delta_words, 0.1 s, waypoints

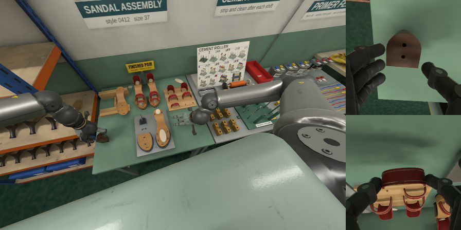R 85 642 374, -17 87 47, -96 -4 -28, 56, tips 0 -38 145, 23 78 145, 0 36 147, -23 78 145. L -423 619 241, -1 100 0, 97 1 23, 50, tips 0 35 145, 23 -33 147, 0 -33 147, -23 -32 146. Base. Head -19 58. Camera 709, 0 85 53, 100 0 0

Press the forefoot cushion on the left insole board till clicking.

R left 42 up 17 near 33 tipnear 21 tipright 5 close 14t500508499i500500500m500487498r500500500 L left 1 tipaway 0 open 1t500500500i500500500m500500500r500500500 B500500500 E496500
